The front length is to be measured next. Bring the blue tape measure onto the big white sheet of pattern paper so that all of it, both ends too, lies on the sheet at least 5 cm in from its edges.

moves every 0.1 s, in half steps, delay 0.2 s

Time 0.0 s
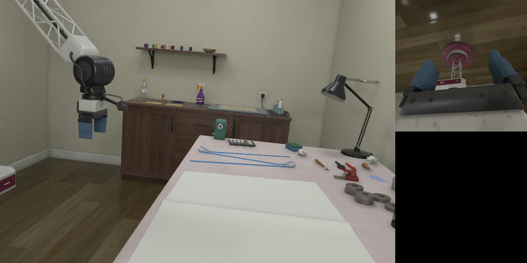C511 R424563521500600500485500401094e308422574

hold
R509502510500498500500
R521504523500494500497
R538506542500488500500
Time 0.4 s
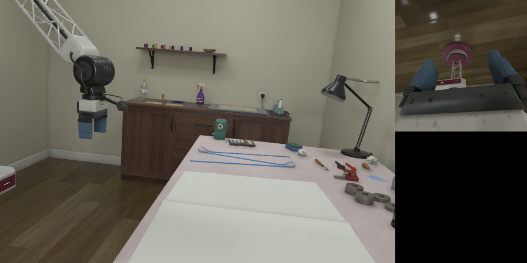C511 R424563522500600500485500401094e308422574

R555508559500484500495
R566512570500482500500
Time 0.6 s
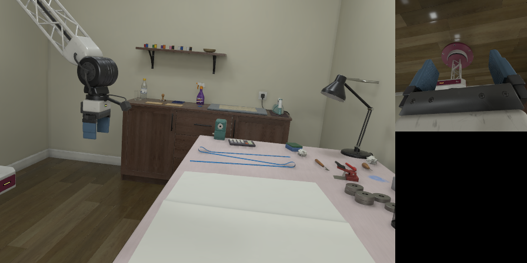C511 R426563524500600500487500401094e309422574

R570512576500480500500
R573512580500478500500
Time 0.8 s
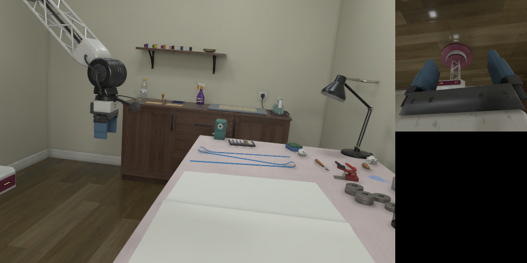C511 R434564532500600500495500400089e312423575

R575512580502478500496
R573514578502480500500
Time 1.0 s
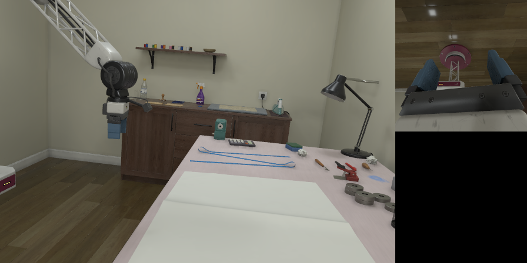C511 R441565540500600499503499400089e318425577

R575512578500480498500
R575512580500480498500
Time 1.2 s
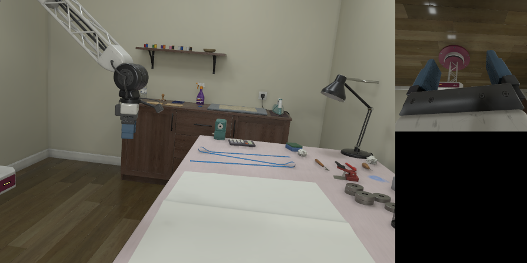C511 R449567549499600500511500401085e323427578

R575512580500478500496
R573512578500478500500
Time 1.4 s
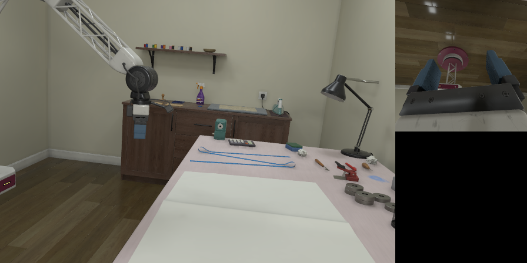C511 R457568557500600500518500402085e329429581

R573512578502480500500
R575512578502480498500
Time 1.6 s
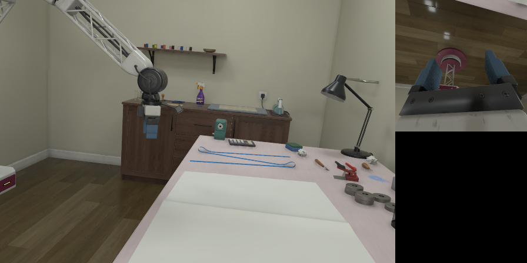C511 R465570566499600499527500404081e335431583

R575512580500478498497
R573514580500478500500
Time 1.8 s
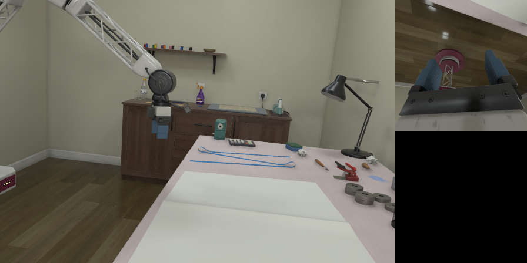C511 R473571575499600500534500406081e342434586

R573514578500480500500
R573514578500480500500
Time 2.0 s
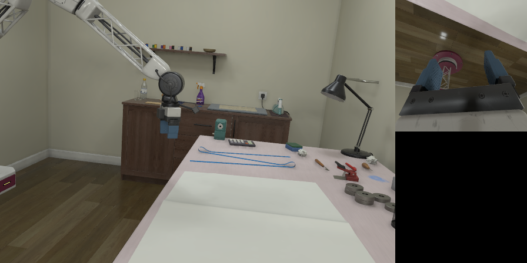C511 R481572583500600500542500409078e348437589

R575512580502478498496
R575512578502480498500
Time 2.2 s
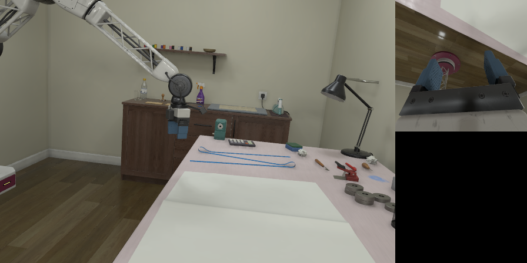C511 R489574592499600499548500412078e354441592

R573512578500480500500
R573514580500478500500
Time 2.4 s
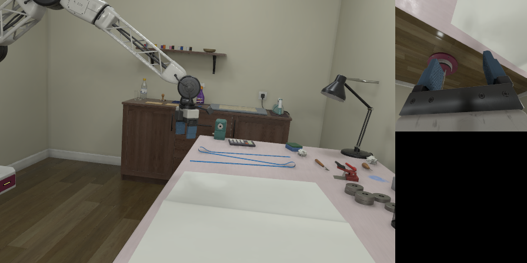C511 R497575600500600500555500417074e361445596

R573514580500478498496
R573512580500480498500
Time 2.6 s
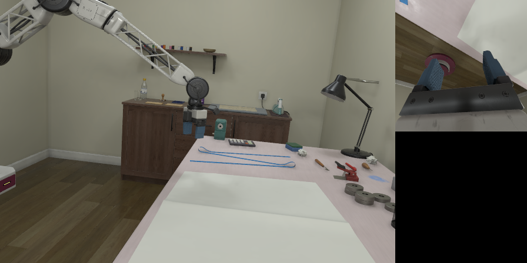C511 R505576609499600500562500421074e367450599

R575512578500480500500
R575512578502478500500
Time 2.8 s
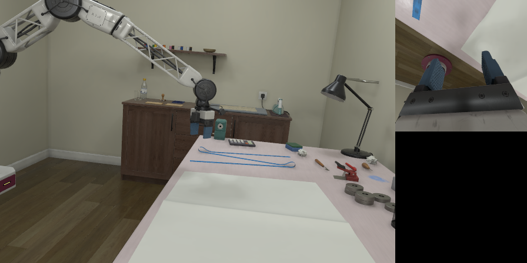C511 R513577618500600499568500427070e373455604

R575514578502480500496
R573512580500480498500
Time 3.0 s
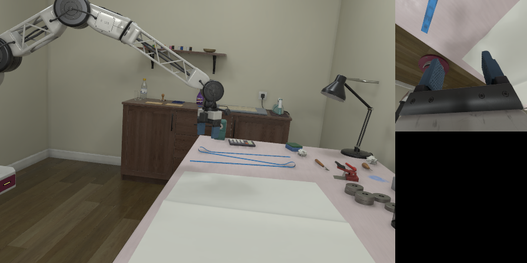C511 R519578624500600499572500431070e379461608

R573514580500478498500
R575512578500478498500
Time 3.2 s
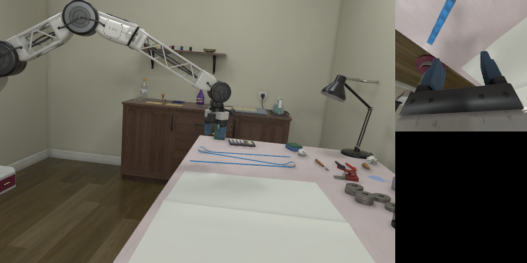C511 R527580633499600500577501436066e386467612

R573514578500480500496
R573518578500480500500
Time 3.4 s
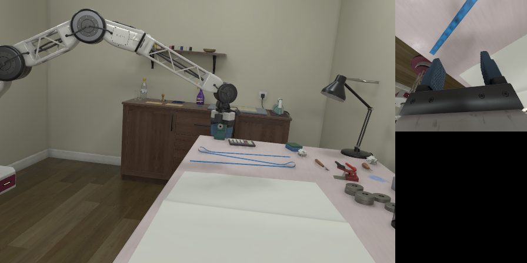C511 R537581644500600500583500445066e392475616

R573520578502480498500
R572528576502482498500
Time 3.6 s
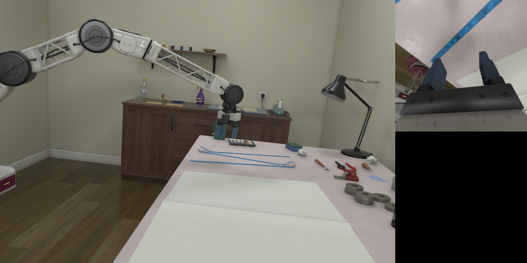C511 R545583652499600499587500451062e398483621

R570534574500484500500e554630541
R564544570500488500500e550652539
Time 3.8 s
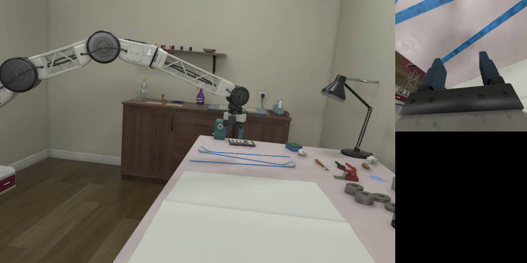C511 R553585660500600500591500458062e404493625

R558548561500490498497e544658534
R545546546500494498497e536634526
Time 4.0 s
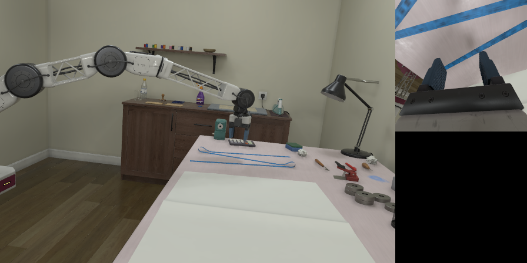C511 R560589669499600500593500463062e410507630

R528538530e525592519
R515522515502500500497
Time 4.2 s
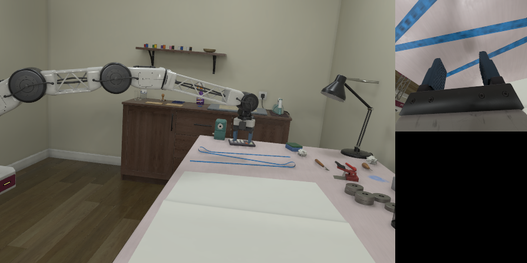C511 R566594675500600499594500466062e415524634

R506512506
hold
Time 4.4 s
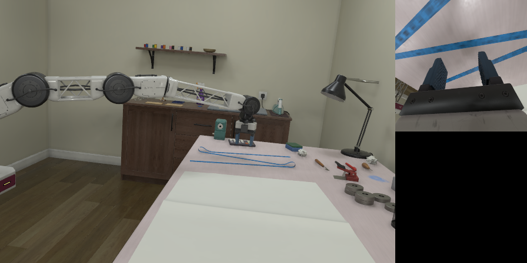C511 R568597678500600500594500467059e418535636

hold
hold
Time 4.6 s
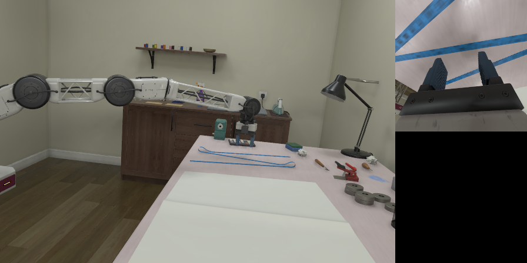C511 R569598678500600500594500467059e419537637

hold
R500516496
R498532492
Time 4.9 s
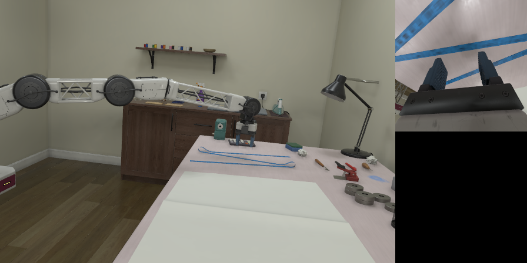C511 R569598678500600500594500467059e419537636

R495544490
R496544492
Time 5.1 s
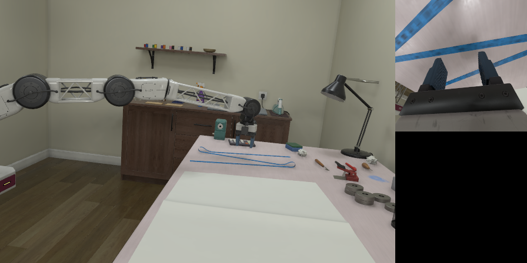C511 R569600677500600500594500466059e419537636

R498546494
R498540496
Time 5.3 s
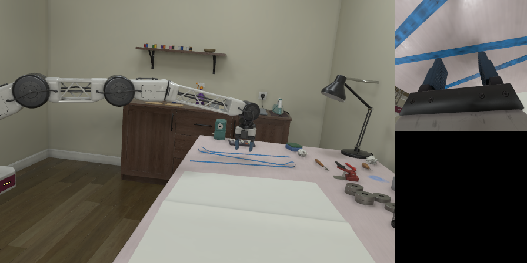C511 R568605676500600500594500466059e418537636

R500532498
R500528498
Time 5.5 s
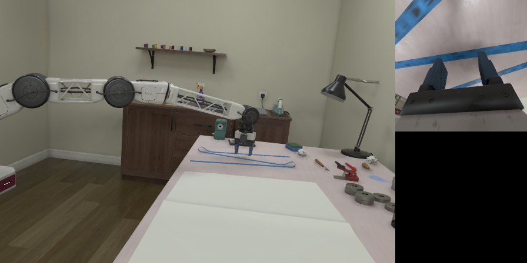C511 R568610676500600500594500466059e419539635

R500520498
R500514500
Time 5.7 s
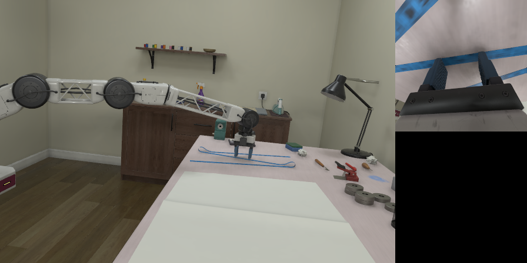C511 R568613676500600500594500466059e419540635

hold
hold
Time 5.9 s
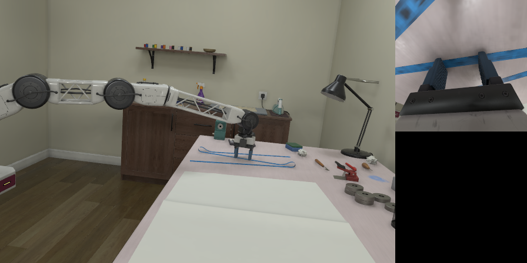C511 R568614675500600500594500466059e419540635

R498508500500500500490
R496504502500500500490
R496504502500500500490
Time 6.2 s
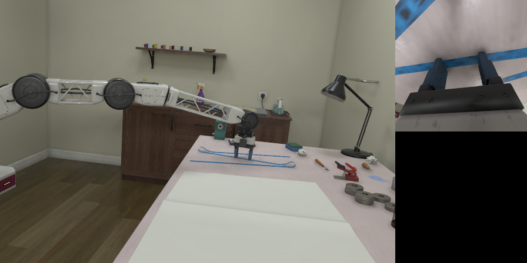C511 R568614675500600500594500466059e419541635

hold
R498504500
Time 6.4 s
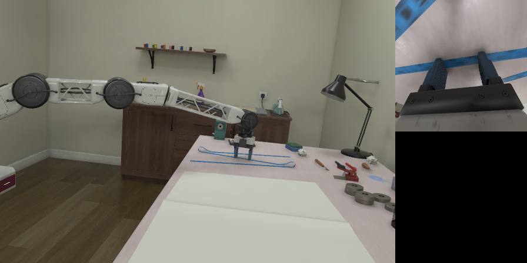C511 R568614676500600500594500466059e419540635

R496504502500500500490
R496504502500500500490
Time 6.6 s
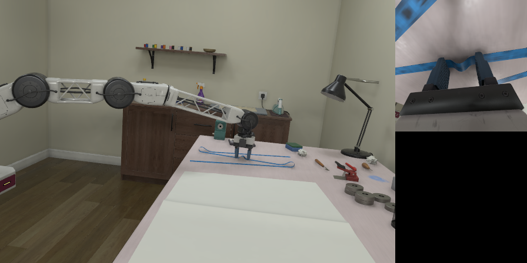C511 R568614676500600500594500466049e418540635

R498504500500500500490
R498504500500500500490
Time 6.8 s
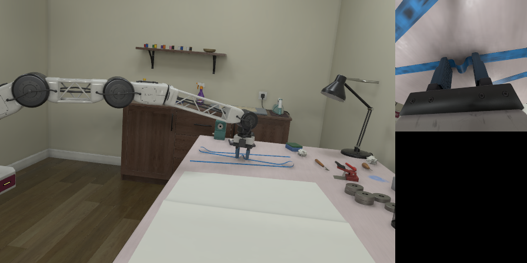C511 R567614676500600500594500466039e418539635

R496504500498500500490
R496504502498500500490
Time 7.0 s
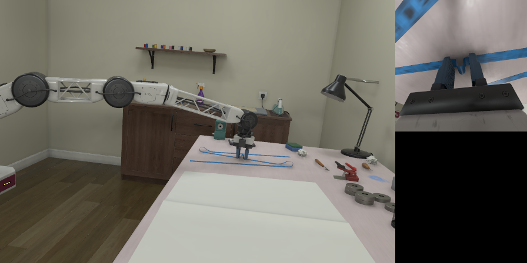C511 R567614676500600500594500466029e418539635

R498504502500500500490
R498504500500500500491
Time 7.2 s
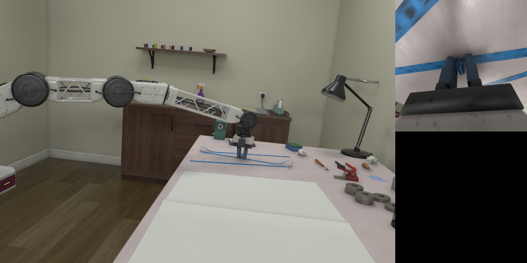C511 R567614676500600500594500466019e418538636

R496504500500500500495
R496498500
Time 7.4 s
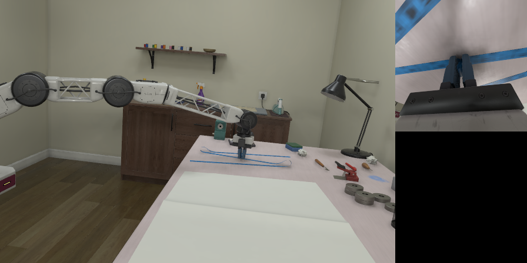C511 R567614676500600500594500466009e418538636

R498490500
R500478498
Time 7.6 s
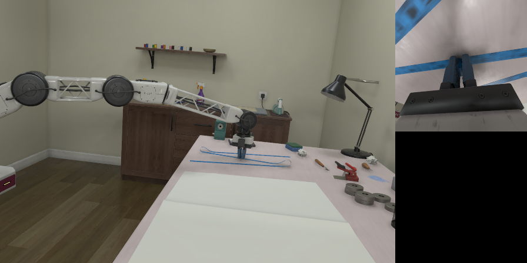C511 R566614676500600500594500466009e417537636

R502466498
R502454494
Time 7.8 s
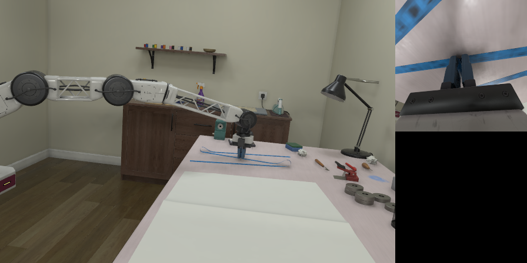C511 R566614676500600500594500466007e417537636

R499446490
R499438484
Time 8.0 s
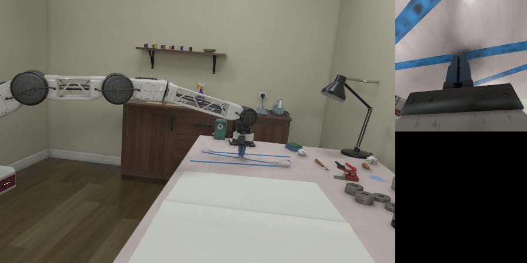C511 R566609676500600500594500466002e417535636

R497438480
R497448478
